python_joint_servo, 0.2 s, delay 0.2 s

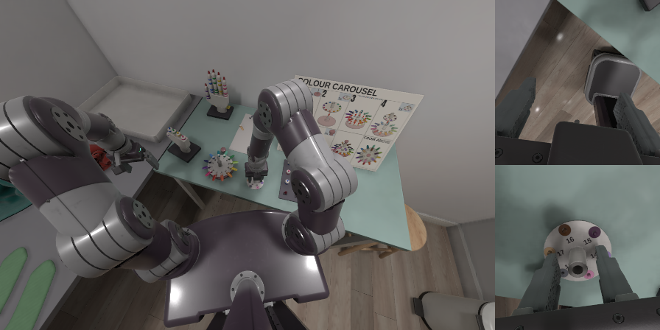R joints -19 23 32 115 0 10 -157, 337 -93 31, 0 0 -100, -7 -100 0, 42. L joints 27 6 30 99 0 45 -27, 379 352 183, 1 0 -100, 0 -100 0, 94. Torso joints 781. Base. Camera 9 -8 744, 50 -7 -86, -14 -99 0
right.servo_j([-0.334, 0.402, 0.564, 2.006, -0.004, 0.172, -2.736])
right.gripper.move(0.042)
left.servo_j([0.474, 0.105, 0.524, 1.725, 0.002, 0.778, -0.476])
left.gripper.move(0.094)
torso.move(0.781)
base.move(0.000, 0.000, 0.000)

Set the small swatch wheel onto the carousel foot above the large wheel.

right.servo_j([-0.327, 0.402, 0.566, 2.007, 0.041, 0.166, -2.786])
right.gripper.move(0.020)
left.servo_j([0.474, 0.107, 0.524, 1.724, 0.002, 0.778, -0.475])
